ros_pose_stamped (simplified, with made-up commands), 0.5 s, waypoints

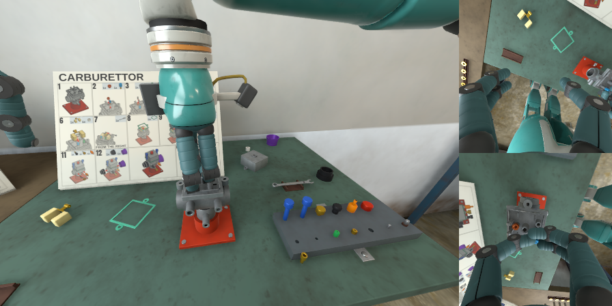R 389 6 137, 1 0 -100, -98 -19 -1, 0, tips 0 -8 130, 12 -2 128, -12 10 132. L 370 235 220, 1 0 -100, 34 -94 0, 80, tips 0 49 146, 12 -48 146, -12 -48 146. Base. Head -9 29. Camera 198 -14 282, 87 -13 -48, -15 -99 0
right_pose: {position: {x: 0.3886, y: 0.0056, z: 0.1366}, orientation: {x: -0.772, y: 0.635, z: -0.003, w: 0.002}}
right_gripper: {position: 0.0000}
right_thumb: {thumb_x: 0.0000, thumb_y: -0.0083, thumb_z: 0.1303}
right_index: {index_x: 0.0115, index_y: -0.0022, index_z: 0.1277}
right_middle: {middle_x: -0.0115, middle_y: 0.0095, middle_z: 0.1319}
left_pose: {position: {x: 0.3697, y: 0.2351, z: 0.2196}, orientation: {x: 0.985, y: 0.174, z: 0.003, w: 0.002}}
left_gripper: {position: 0.0800}
left_thumb: {thumb_x: 0.0000, thumb_y: 0.0491, thumb_z: 0.1457}
left_index: {index_x: 0.0115, index_y: -0.0480, index_z: 0.1465}
left_middle: {middle_x: -0.0115, middle_y: -0.0480, middle_z: 0.1465}
base: {forward: 0.0000, left: 0.0000, turn_left: 0.000}
head: {pan: -0.150, tilt: 0.500}

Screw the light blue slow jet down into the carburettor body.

right_pose: {position: {x: 0.3809, y: 0.0093, z: 0.1355}, orientation: {x: -0.339, y: 0.941, z: -0.001, w: 0.003}}
right_thumb: {thumb_x: 0.0000, thumb_y: 0.0102, thumb_z: 0.1157}
right_index: {index_x: 0.0115, index_y: -0.0102, index_z: 0.1214}
right_middle: {middle_x: -0.0115, middle_y: -0.0107, middle_z: 0.1194}
left_pose: {position: {x: 0.3702, y: 0.2357, z: 0.2205}, orientation: {x: 0.984, y: 0.179, z: 0.001, w: 0.006}}
left_gripper: {position: 0.0806}
left_thumb: {thumb_x: 0.0000, thumb_y: 0.0494, thumb_z: 0.1457}
left_index: {index_x: 0.0115, index_y: -0.0477, index_z: 0.1463}
left_middle: {middle_x: -0.0115, middle_y: -0.0477, middle_z: 0.1463}
base: {forward: 0.0000, left: -0.0002, turn_left: 0.000}
head: {pan: -0.147, tilt: 0.499}
